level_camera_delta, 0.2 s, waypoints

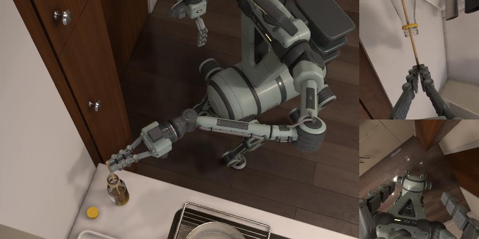R 39 1122 879, 0 100 0, -47 0 88, 116. L -176 1108 415, -84 0 -55, 55 0 -84, 5. Camera 1762, 0 90 45, 100 0 0

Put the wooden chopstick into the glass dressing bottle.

R500500500 L499508499500500500539
